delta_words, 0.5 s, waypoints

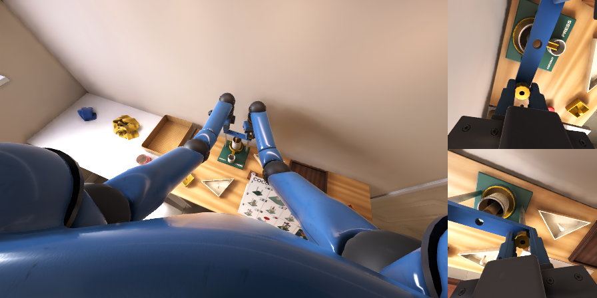R 155 735 509, 0 100 0, 99 0 15, 26. L 17 735 564, 0 100 0, -25 0 -97, 26. Base. Camera 962, 0 87 50, 100 0 0

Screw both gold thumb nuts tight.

R up 1 cw 57 close 7 L left 1 down 1 away 1 cw 54 close 7 B500500500
